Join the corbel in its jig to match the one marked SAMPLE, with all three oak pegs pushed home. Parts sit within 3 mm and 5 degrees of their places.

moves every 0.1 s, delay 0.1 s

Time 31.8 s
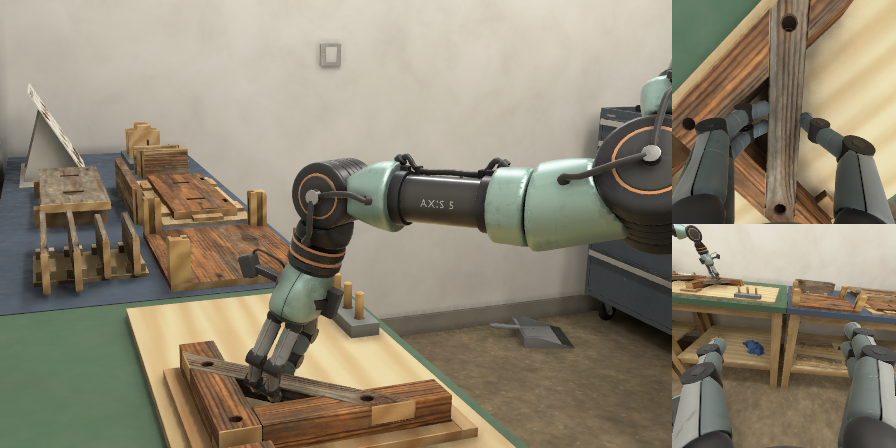C514 R621573638408516463461486591126t500425646i512574647m488574647e706519602 L487595460472595511541502591031t500525645i512477646m488477646e574529417

L501500499t500502500i500498500m500497500
L501496499t500503500i500497500m500497500
L501491499t500503500i500496500m500497500
L501485499i500497500
L501479501t500501500i500497500m500497500
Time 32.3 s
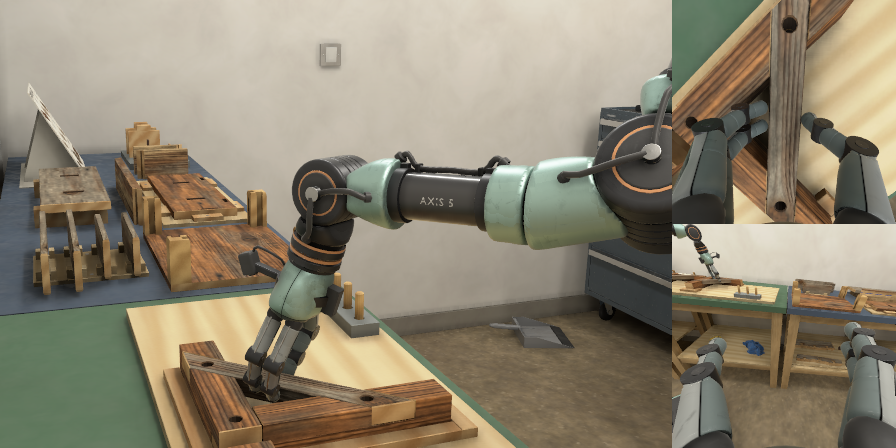C514 R621573638408516463461486591126t500425646i512574647m488574647e706519602 L487594459473596511541502591038t500529645i512473647m488474647e573529416

L502473508500500503500t500501500
L504470517500499506500m500498500
L507472526500499508500i500499500
L509476533501500509500t500501501
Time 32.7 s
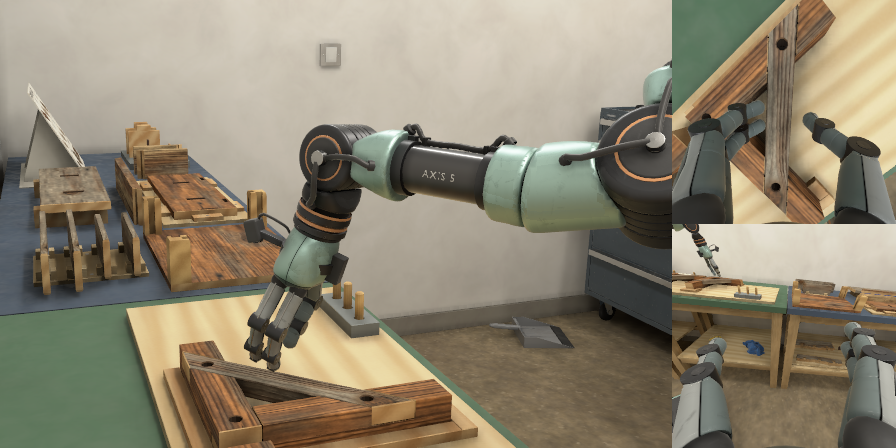C514 R621573638408516463461486591126t500425646i512574647m488574647e706519602 L488584463469594511541503591042t500530645i512471647m488471647e573527413

L512481538502500509500
L514485540503500507500
L515489543503500504500
L516492545503501502500
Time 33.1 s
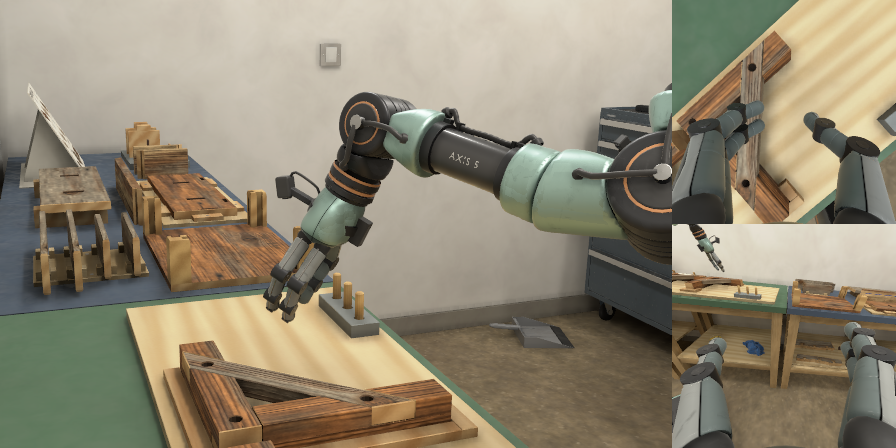C514 R621573638408516463461486591126t500425646i512574647m488574647e706519602 L493575480457589513540506591043t500531646i512470647m488471647e580536425

L517494547502501499500
L517497546501500496500
L517500546500500493500
L517503544499500490500
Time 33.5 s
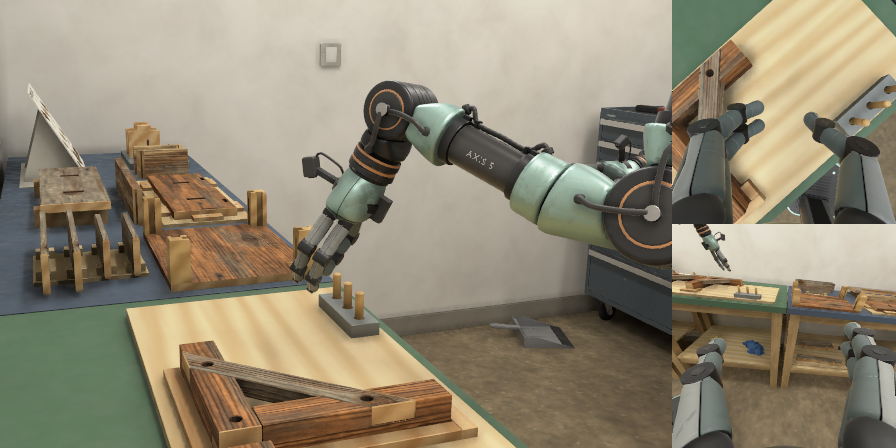C514 R621573638408516463461486591126t500425646i512574647m488574647e706519602 L499573497459590515541503591043t500531646i512470647m488470647e585543443

L517506542497500487500
L517508540495501485500
L516511536494501483500
L515513532493500483500
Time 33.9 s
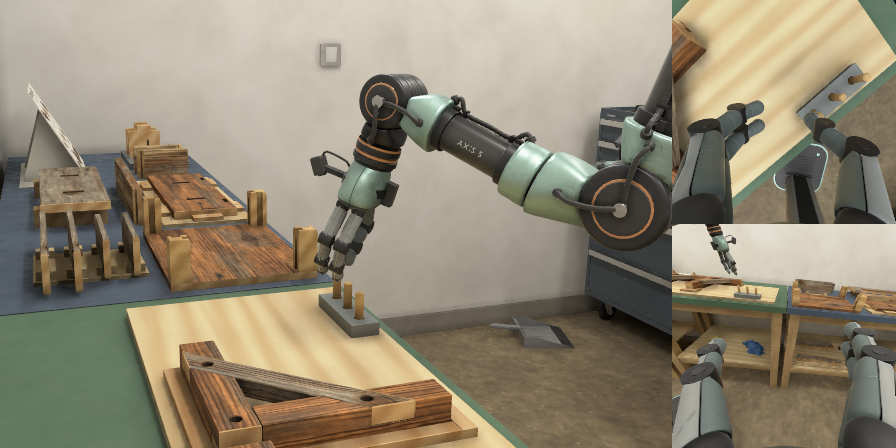C514 R621573638408516463461486591126t500425646i512574647m488574647e706518602 L506576515475596512541500591043t500531646i512470647m488470647e586543467

L512515525492500484500
L510517519493500486500
L507521510496500491500
L503522502
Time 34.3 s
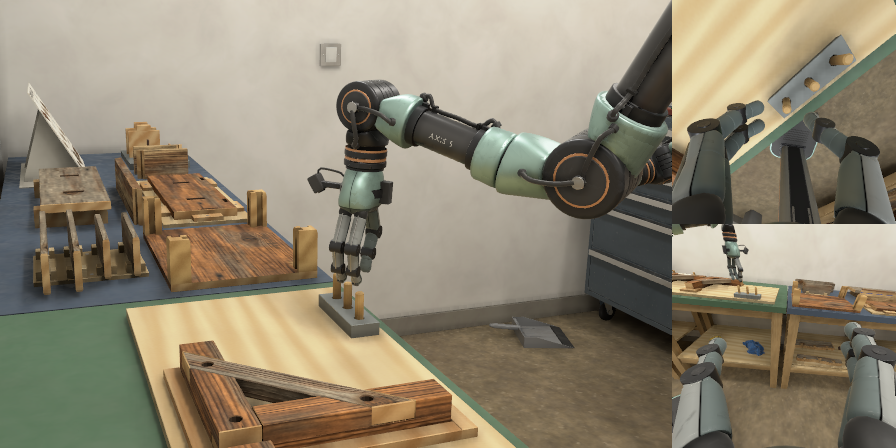C514 R621573638408516463461486591126t500425646i512574647m488574647e707518602 L512583527499600500541501591043t500531646i512470647m488470647e578536483

L501519498
L500513497500500500500
L501507498
L500502499
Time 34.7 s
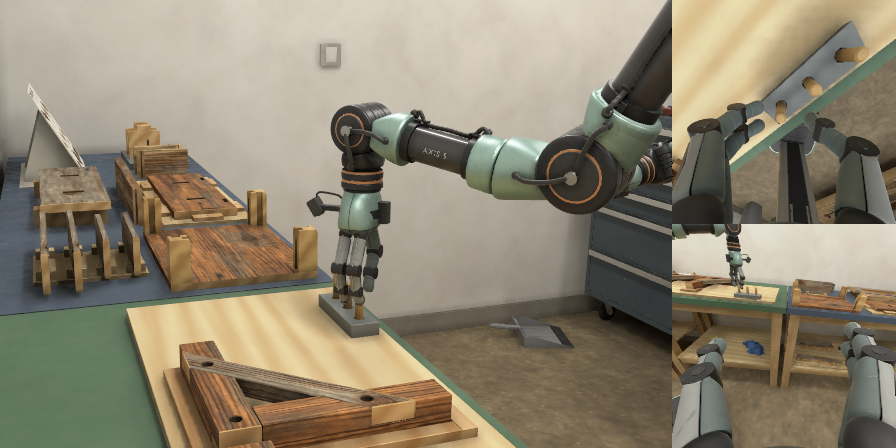C514 R621573638408516463461486591126t500425646i512574647m488574647e707518602 L513591527501600499541500591043t500531646i512470647m488470647e578536482

hold
hold
hold
hold
L500499498
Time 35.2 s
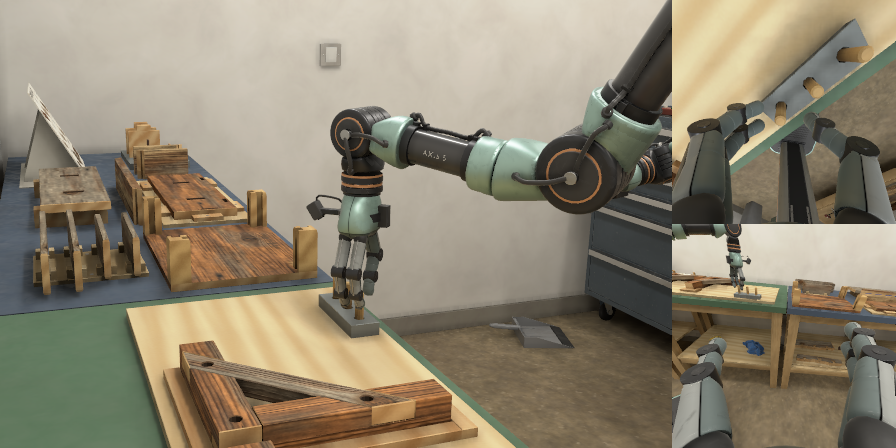C514 R621573638408516463461486591126t500425646i512574647m488574647e706518602 L513591527500600499541500591043t500531646i512470647m488470647e578536482

L500499497
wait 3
Lt500494500i500505500m500505500
L500500499501500501500
Lt500494500i500505500m500505500
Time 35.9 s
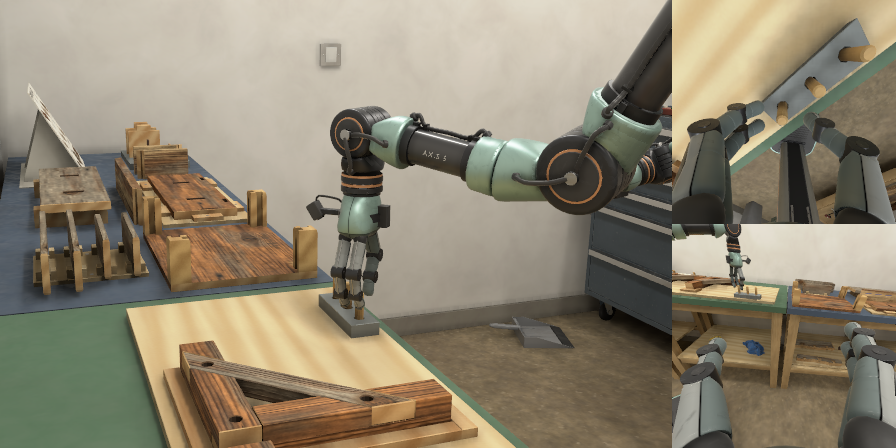C514 R621573638408516463461486591126t500425646i512574647m488574647e706518602 L513591527500600499541500591039t500528646i512472647m488473647e578537482

Lt500494500i500505500m500505500
Lt500494500i500505500m500505500
Lt500494500i500505500m500505500
Lt500494500i500505500m500505500
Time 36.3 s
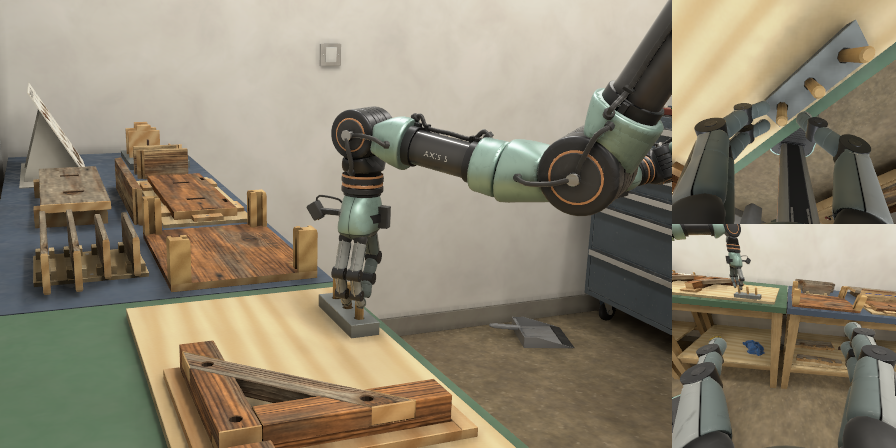C514 R621573638408516463461486591126t500425646i512574647m488574647e706518602 L513591527500600500541500591027t500522646i512477647m488478647e579537482

Lt500494500i500505500m500505500
Lt500494500i500505500m500505500
Lt500494500i500505500m500505500
Lt500494500i500505500m500505500
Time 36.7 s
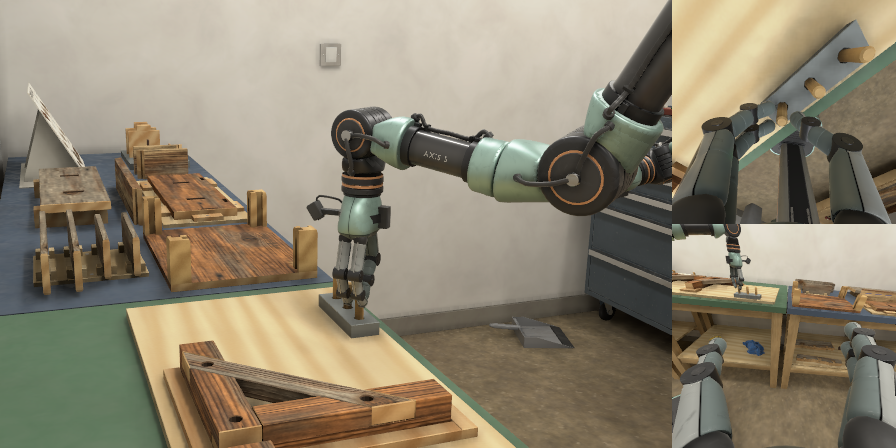C514 R621573638408516463461486591126t500425646i512574647m488574647e706518602 L513591527500600500541500591014t500514646i512483647m488483647e579537482

Lt500494500i500505500m500505500
Lt500494500i500505500m500505500
Lt500499500i500505500m500501500
Lt500496498i500502499m500503499
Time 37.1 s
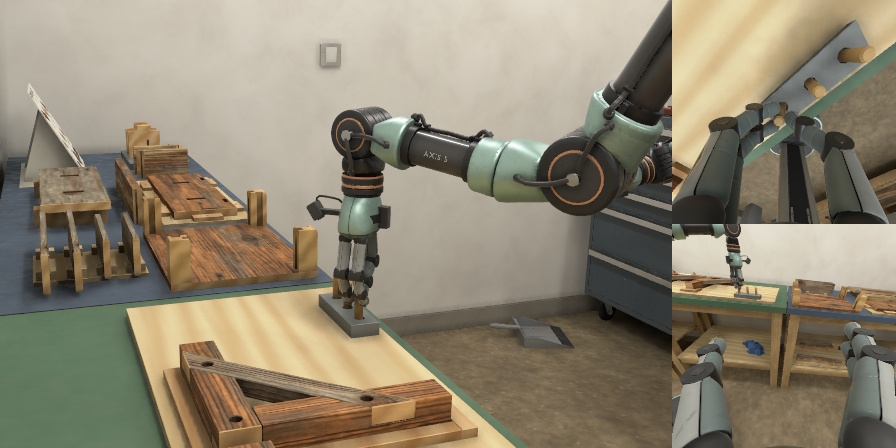C514 R621573638408516463461486591126t500425646i512574647m488574647e706518602 L513591527500600500541500591003t500509646i512488647m488488647e579537482

L501499499t500495497i500502498m500504498
L501496499
L500492499t500494498i500504499m500505498
L500486498
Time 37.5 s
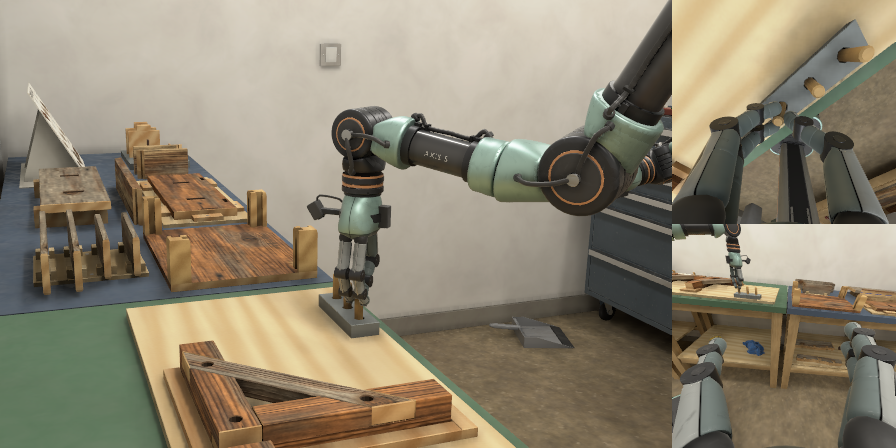C514 R621573638408516463461486591126t500425646i512574647m488574647e706518602 L513591527500600500541500591002t500508645i512489646m488488647e579537482

L500481499
L501476499
L500474497501500501500
L499476490503500505500
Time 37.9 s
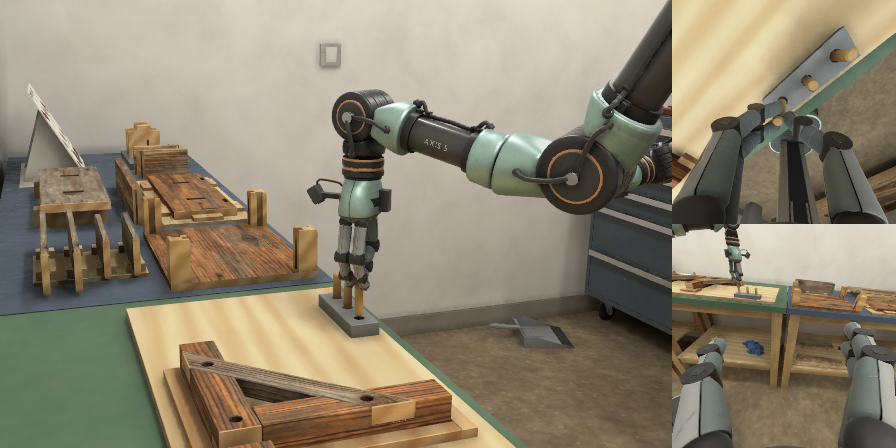C514 R621573638408516463461486591126t500425646i512574647m488574647e706518602 L513584527499600500541500591001t500507646i512490647m488488647e578536483

L498480480506500511500
L497483470508500515500
L497485462508500517500
L497488456507500517500
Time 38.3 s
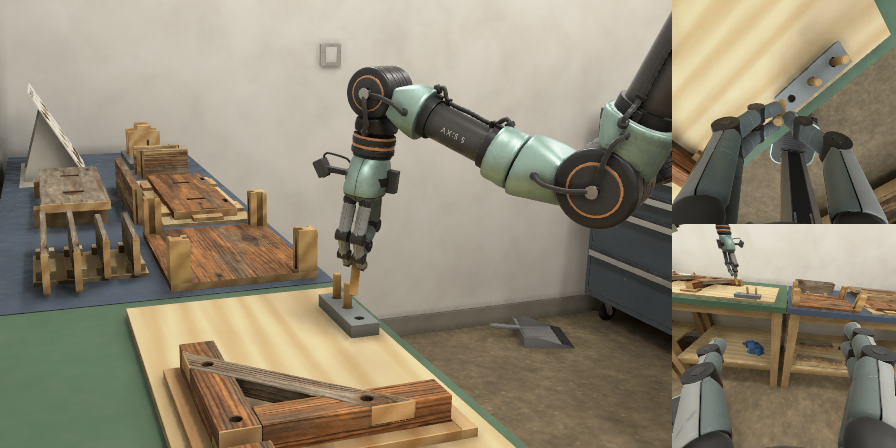C514 R621573638408516463461486591126t500425646i512574647m488574647e707518602 L511574519483598509541499591001t500507646i512490647m488488647e586542470

L497491452506500516500
L497493450504500513500
L498495448501500509500
L499497447499500505500
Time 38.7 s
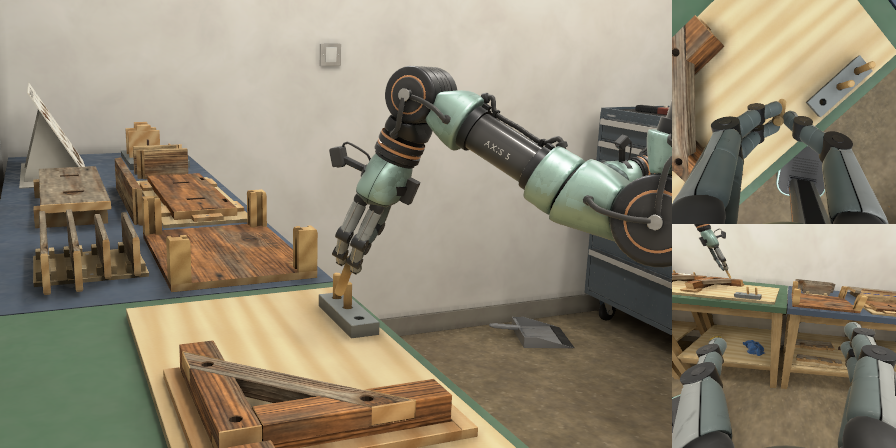C514 R621573638408516463461486591126t500425646i512574647m488574647e706519602 L510571502465592516542500591001t500507646i512490647m488488647e591545450

L500498447498500502500
L501500446496500498500
L502501448494500493500
L502502449494499489500
